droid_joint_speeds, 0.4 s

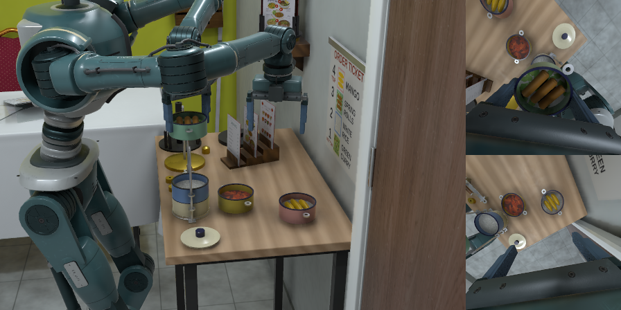R joints 99 28 -95 83 -81 90 -27, 519 -119 272, 0 1 -100, 99 -13 0, 110. L joints 110 6 -101 112 -74 75 -130, 302 -48 254, 0 0 -100, -79 -62 0, 95. Torso joints 458. Base. Camera 463 -1502 812, -3 91 -41, 100 3 -1

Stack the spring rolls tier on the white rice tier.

[0.00, 0.00, 0.00, 0.00, 0.00, 0.00, 0.00, 0.00, -0.04, -0.02, -0.05, 0.00, -0.06, -0.04, 0.02, 0.21, 0.000, 0.000, 0.000, 0.000]
